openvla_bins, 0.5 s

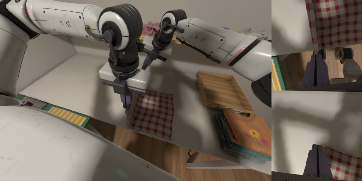R 50 -138 528, -27 32 91, 92 36 15, 2. L -34 57 358, -4 65 76, 95 25 -17, 2. Base. Head 24 49. Camera 1280, 0 -65 -76

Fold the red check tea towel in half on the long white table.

158 147 133 124 137 125 2 159 148 133 131 123 132 0 128 128 128 128 128
